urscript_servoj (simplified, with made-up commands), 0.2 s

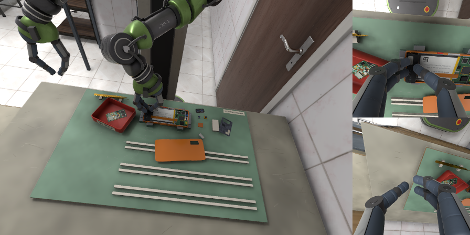R joints 8 -24 118 -32 -66 -105, 383 -302 980, 25 8 -97, -32 95 0, 8, tips 0 -13 145, 12 12 147, -12 12 147. L joints -41 13 68 -32 -106 -54, 424 -1 893, -1 0 -100, 4 100 0, 6, tips 0 12 146, 12 -10 148, -12 -11 147. Torso joints 827. Base. Camera 797 59 1388, -57 7 -82, -6 99 13
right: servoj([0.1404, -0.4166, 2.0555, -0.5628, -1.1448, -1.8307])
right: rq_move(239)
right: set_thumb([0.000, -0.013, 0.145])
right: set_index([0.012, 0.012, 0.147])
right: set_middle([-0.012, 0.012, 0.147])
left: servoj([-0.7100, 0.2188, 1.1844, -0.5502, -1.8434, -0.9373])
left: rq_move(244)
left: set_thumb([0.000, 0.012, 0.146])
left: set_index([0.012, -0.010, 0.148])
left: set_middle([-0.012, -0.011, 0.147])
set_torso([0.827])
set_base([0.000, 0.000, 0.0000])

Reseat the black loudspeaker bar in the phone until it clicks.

right: set_middle([-0.012, 0.012, 0.146])
left: servoj([-0.7054, 0.2250, 1.1752, -0.5386, -1.8492, -0.9313])
left: rq_move(255)
left: set_thumb([0.000, 0.003, 0.143])
left: set_index([0.012, -0.003, 0.145])
left: set_middle([-0.012, -0.003, 0.145])
set_base([0.000, 0.000, -0.0005])
